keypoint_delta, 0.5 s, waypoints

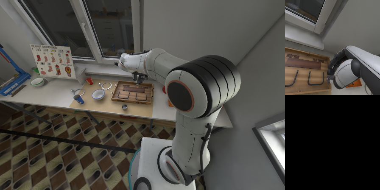R -28 559 579, -1 100 -1, 54 1 84, 22, tips 21 43 177, 33 86 178, 8 86 178, -14 61 79, -31 59 73. Base. Camera 1589, 0 79 62, 100 0 0

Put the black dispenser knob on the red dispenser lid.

R682440539508500514497499486t502518495i499492498m500490496r500500499l501499501 B500500500
